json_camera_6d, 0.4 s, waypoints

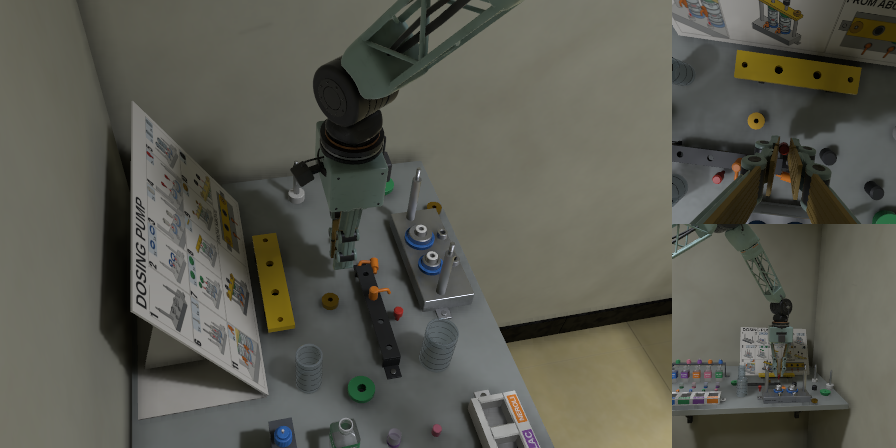R 10 48 1070, -5 68 74, -21 -73 65, 15. Base. Camera 885, 4 -68 -73
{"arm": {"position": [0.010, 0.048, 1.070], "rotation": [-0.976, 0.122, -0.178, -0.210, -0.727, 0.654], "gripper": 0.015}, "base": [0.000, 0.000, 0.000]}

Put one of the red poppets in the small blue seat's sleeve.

{"arm": {"position": [0.105, 0.026, 1.056], "rotation": [-0.977, 0.126, -0.172, -0.209, -0.721, 0.661], "gripper": 0.010}, "base": [0.000, 0.000, 0.000]}
